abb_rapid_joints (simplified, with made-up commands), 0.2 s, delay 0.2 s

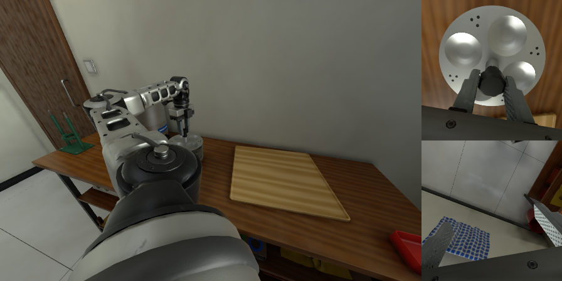R joints 3 143 23 79 -36 115 -168, 303 -354 514, 0 0 -100, 0 100 0, 110. L joints 84 118 -79 77 -88 96 89, 135 693 180, 0 0 -100, 77 64 0, 32. Torso joints 408. Base. Head 72 31. Camera 68 84 485, 27 82 -51, 95 -31 0
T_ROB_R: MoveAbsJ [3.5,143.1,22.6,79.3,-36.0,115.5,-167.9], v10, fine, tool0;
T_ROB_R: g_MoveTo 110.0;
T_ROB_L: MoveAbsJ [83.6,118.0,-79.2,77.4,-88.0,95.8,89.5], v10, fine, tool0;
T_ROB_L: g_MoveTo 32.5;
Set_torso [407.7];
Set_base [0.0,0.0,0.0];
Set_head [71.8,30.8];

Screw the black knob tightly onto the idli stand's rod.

T_ROB_R: MoveAbsJ [3.4,143.3,22.7,79.1,-35.8,115.5,-167.8], v10, fine, tool0;
T_ROB_L: MoveAbsJ [83.6,117.9,-80.1,77.4,-88.0,95.0,37.0], v20, fine, tool0;
T_ROB_L: g_MoveTo 0.1;
Set_head [71.7,30.8];
